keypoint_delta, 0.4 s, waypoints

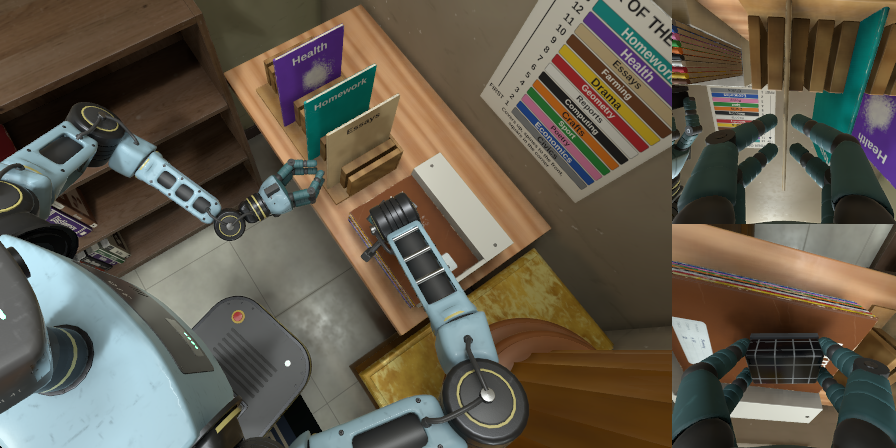R 160 834 255, 19 96 19, -72 0 69, 67, tips 18 -41 132, 19 42 132, -19 42 132, -19 -41 132. L -21 826 387, 83 -1 55, -55 4 83, 13, tips 19 15 131, 19 -15 131, -19 -15 131, -19 14 131. Base. Camera 1724, 3 95 31, 100 -3 0

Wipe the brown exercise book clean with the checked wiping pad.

R495520514488500510510499491t501518498i499468494m500468495r501531494 L500499500498501503503501496t500500500i500500500m500500500r500500500 B500500500
